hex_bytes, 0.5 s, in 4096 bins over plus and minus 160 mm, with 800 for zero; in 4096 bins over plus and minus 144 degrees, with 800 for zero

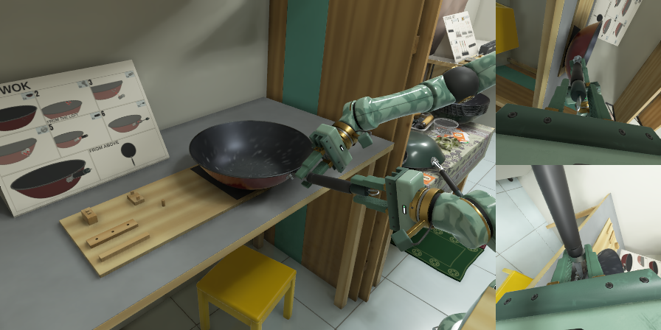R 132 446 714, -67 53 -52, -52 -84 -17, 23. L 225 409 613, -63 23 74, -24 -97 9, 33. Base. Camera 537, 0 50 87, 100 -1 0

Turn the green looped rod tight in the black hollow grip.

800800800800800800EA3801801804803801740B21800800800
